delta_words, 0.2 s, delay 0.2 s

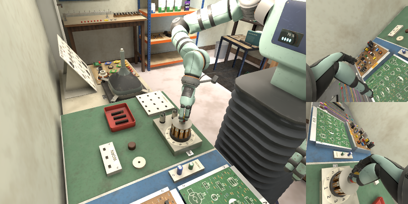R 127 435 505, 1 100 0, -44 1 -90, 7, tips 19 32 102, 19 47 103, 6 56 105. L 265 246 186, 0 100 0, 90 0 43, 81, tips 13 10 103, 18 -89 104, 3 -90 105. Base. Camera 562, 1 59 81, 100 -2 0

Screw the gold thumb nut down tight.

R left 7 away 1 cw 16 tipleft 1 close 7t496515495i500494499m499486495 L left 1 tipaway 0 B500500500
